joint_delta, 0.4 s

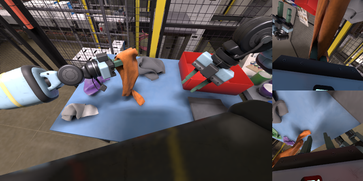R joints 110 83 -70 133 -72 82 -67, 362 -293 202, 7 34 -94, -87 -43 -23, 39. L joints 109 36 -91 111 124 1 149, 515 -61 263, 28 -96 -5, 94 28 -20, 4. Torso joints 405. Base. Head -14 54. Camera 185 -18 499, 56 -14 -81, -25 -97 0

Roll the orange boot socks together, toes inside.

L467494564478441407424496 B500500500 E500500
